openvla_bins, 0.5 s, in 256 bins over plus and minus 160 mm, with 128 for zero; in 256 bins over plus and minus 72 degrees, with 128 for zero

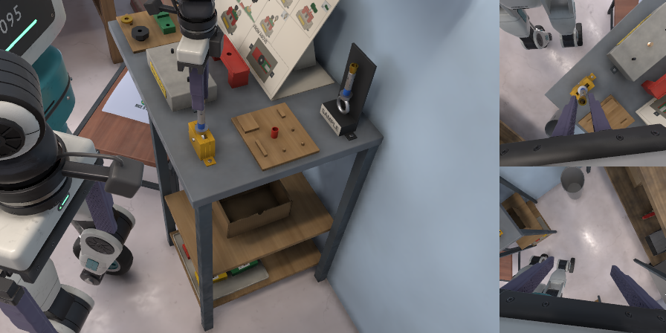R -193 120 530, -6 63 77, -26 74 -62, 128. L -103 -141 982, -6 63 77, 16 -76 63, 26. Base. Camera 831, 6 -63 -77

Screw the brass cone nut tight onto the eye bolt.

128 128 128 128 128 128 255 128 128 127 134 61 46 52 128 128 128
